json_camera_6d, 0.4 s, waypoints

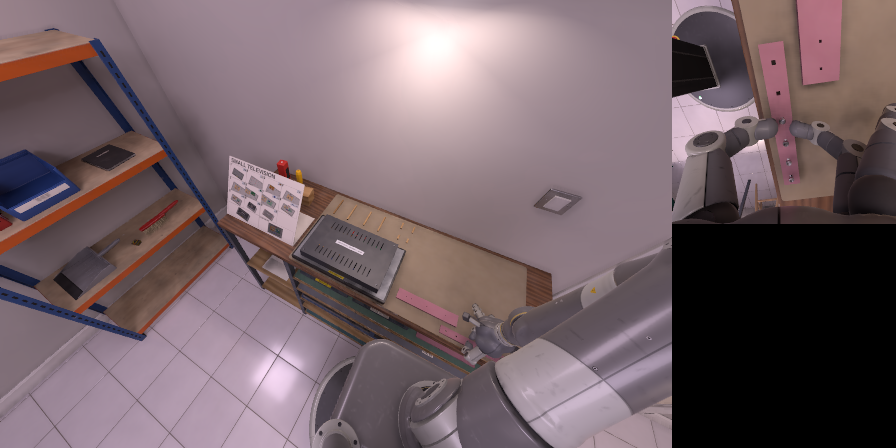R 465 409 780, -7 55 83, 64 -62 46, 13, tips 0 -20 158, 30 125 157, 0 17 160, -30 125 156. Base. Head 28 52. Camera 1743, 0 -62 -79
{"arm": {"position": [0.465, 0.409, 0.780], "rotation": [-0.768, -0.563, 0.307, 0.637, -0.620, 0.458], "gripper": 0.013, "thumb": [0.000, -0.020, 0.158], "index": [0.030, 0.125, 0.157], "middle": [0.000, 0.017, 0.160], "ring": [-0.030, 0.125, 0.156]}, "base": [0.000, 0.000, 0.000], "head": [0.488, 0.907]}

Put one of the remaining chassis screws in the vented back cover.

{"arm": {"position": [0.465, 0.409, 0.780], "rotation": [-0.768, -0.563, 0.307, 0.637, -0.620, 0.458], "gripper": 0.003, "thumb": [0.000, -0.015, 0.158], "index": [0.030, 0.124, 0.157], "middle": [0.000, 0.012, 0.160], "ring": [-0.030, 0.124, 0.157]}, "base": [0.000, 0.000, 0.000], "head": [0.485, 0.907]}
